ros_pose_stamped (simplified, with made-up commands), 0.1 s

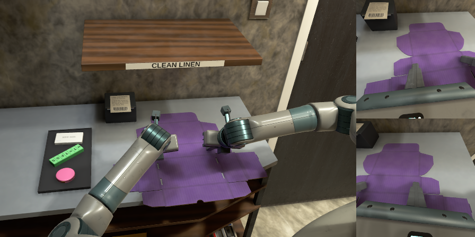R 715 -135 20, 64 -9 -76, -29 -95 -14, 0. L 754 49 20, 57 -29 -77, -28 -95 15, 0. Base. Camera -70 409 827, 72 -37 -59, -42 -91 6
right_pose: {position: {x: 0.7150, y: -0.1348, z: 0.0201}, orientation: {x: -0.925, y: 0.162, z: -0.344, w: 0.014}}
right_gripper: {position: 0.0000}
left_pose: {position: {x: 0.7541, y: 0.0486, z: 0.0201}, orientation: {x: 0.933, y: -0.111, z: 0.322, w: 0.116}}
left_gripper: {position: 0.0000}
base: {forward: 0.0000, left: 0.0000, turn_left: 0.000}

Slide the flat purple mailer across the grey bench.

right_pose: {position: {x: 0.7068, y: -0.1109, z: 0.0130}, orientation: {x: -0.930, y: 0.155, z: -0.333, w: 0.020}}
right_gripper: {position: 0.0001}
left_pose: {position: {x: 0.7585, y: 0.0596, z: 0.0351}, orientation: {x: 0.937, y: -0.111, z: 0.314, w: 0.107}}
base: {forward: -0.0001, left: -0.0001, turn_left: 0.000}
